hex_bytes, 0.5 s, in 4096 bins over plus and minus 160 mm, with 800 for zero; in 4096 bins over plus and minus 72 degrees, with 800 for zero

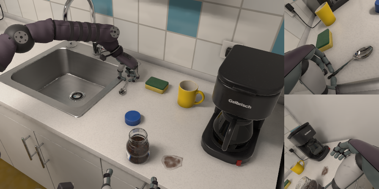R -19 557 359, 23 34 91, 97 0 -24, 99, tips 16 -15 140, 21 99 141, 3 99 140, -13 99 136, -28 102 121. L -56 713 990, 0 100 0, -97 0 23, 2, tips 16 -25 121, 18 -50 123, 7 -35 80, -9 -32 70, -22 -32 63. Camera 709, 1 62 78, 100 -2 0

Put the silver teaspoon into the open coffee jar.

80080080180080080022D800800800800800800800800800800800800800800800800801800800800800FFF8157A47EF8078297E68028037CF8008007C48008007DF
